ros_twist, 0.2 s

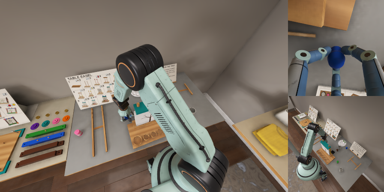R 403 222 841, 0 0 -100, 27 96 0, 26, tips 0 -20 146, 18 11 147, -19 11 146. Base. Head -17 53. Camera 40 188 1562, 58 -18 -79, -30 -96 0

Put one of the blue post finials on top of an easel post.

twist: {linear: {x: 0.004, y: -0.001, z: 0.199}, angular: {x: -0.04, y: 0.01, z: -0.25}}
gripper: {position: 0.011}
thumb: {thumb_x: 0.000, thumb_y: 0.000, thumb_z: 0.000}
index: {index_x: 0.000, index_y: 0.000, index_z: 0.000}
middle: {middle_x: 0.000, middle_y: 0.000, middle_z: 0.000}
cmd_vel: {linear: {x: 0.000, y: 0.000}, angular: {z: 0.00}}
head: {pan: 0.00, tilt: 0.00}
